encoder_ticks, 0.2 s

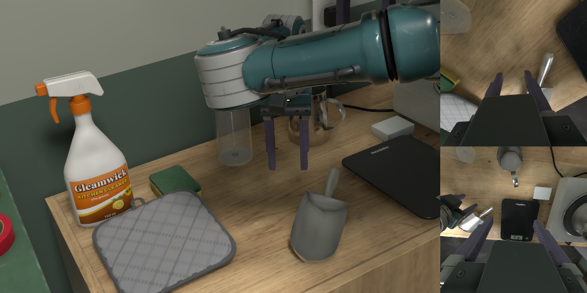R joints 93 -1 -74 71 88 -107 72, 348 24 239, 0 0 -100, 0 -100 0, 80. L joints 72 47 -86 102 76 -83 19, 339 192 67, 0 0 -100, -59 -80 0, 42. Torso joints 564. Camera -357 645 593, 78 -37 -51, -47 -88 -9
3112,2038,1210,2857,3049,836,2869,80,2862,2585,1067,3206,2909,1102,2260,42,564

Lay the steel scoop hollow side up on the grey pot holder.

3112,2038,1210,2856,3049,836,2869,80,2862,2585,1068,3206,2910,1102,2260,42,564
